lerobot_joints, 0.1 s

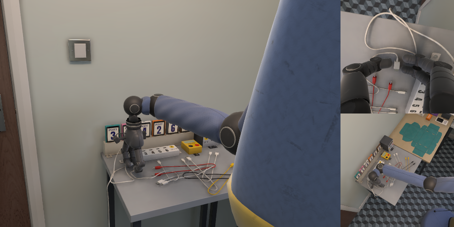R joints 34 5 9 56 -69 -91 74, 887 -289 18, 0 0 -100, 96 -26 0, 21, tips 0 -23 159, 15 21 160, -15 21 160. Torso joints 936. Base. Camera 48 349 602, 67 -67 -31, -70 -72 4
{"j1.pos": 34.3, "j2.pos": 5.3, "j3.pos": 8.8, "j4.pos": 55.8, "j5.pos": -68.5, "j6.pos": -90.9, "j7.pos": 73.6, "grip.pos": 14, "thumb_x.pos": 0.0, "thumb_y.pos": -22.9, "thumb_z.pos": 158.8, "index_x.pos": 15.2, "index_y.pos": 21.2, "index_z.pos": 159.9, "middle_x.pos": -15.2, "middle_y.pos": 20.9, "middle_z.pos": 160.0, "t1.pos": 935.6, "forward.pos": 0.0, "left.pos": 0.0, "turn_left.pos": 0.0}

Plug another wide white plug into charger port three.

{"j1.pos": 34.1, "j2.pos": 6.3, "j3.pos": 6.8, "j4.pos": 54.7, "j5.pos": -66.7, "j6.pos": -88.2, "j7.pos": 73.0, "grip.pos": 14, "thumb_x.pos": 0.0, "thumb_y.pos": -22.5, "thumb_z.pos": 158.5, "index_x.pos": 15.2, "index_y.pos": 21.3, "index_z.pos": 159.8, "middle_x.pos": -15.2, "middle_y.pos": 21.0, "middle_z.pos": 159.9, "t1.pos": 935.6, "forward.pos": 0.0, "left.pos": 0.1, "turn_left.pos": 0.0}
